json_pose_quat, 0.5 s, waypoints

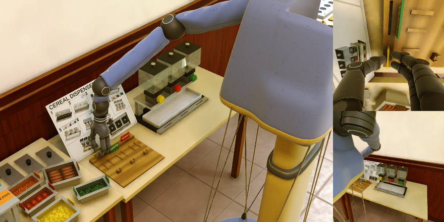R 710 350 53, 0 17 -99, -100 7 1, 13, tips 0 -19 176, 15 17 178, -15 17 178. Base. Camera -559 1402 1522, 50 -62 -60, -78 -63 1
{"arm": {"position": [0.710, 0.350, 0.053], "rotation": [0.059, -0.680, 0.728, 0.060], "gripper": 0.013, "thumb": [0.000, -0.019, 0.176], "index": [0.015, 0.017, 0.178], "middle": [-0.015, 0.017, 0.178]}, "base": [0.000, 0.000, 0.000]}

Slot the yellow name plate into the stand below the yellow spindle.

{"arm": {"position": [0.711, 0.350, 0.049], "rotation": [0.063, -0.680, 0.728, 0.060], "gripper": 0.000, "thumb": [0.000, -0.011, 0.176], "index": [0.015, 0.008, 0.178], "middle": [-0.015, 0.008, 0.178]}}
